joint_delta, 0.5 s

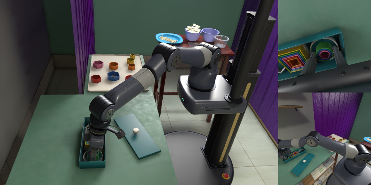R joints -39 79 21 -8 72 42, 632 422 31, 19 -1 -98, 2 100 -1, 42. Torso joints 486. Base. Camera 581 1075 754, -14 -82 -56, -99 13 6

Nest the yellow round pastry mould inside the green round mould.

R499490502499507500507 B500500500
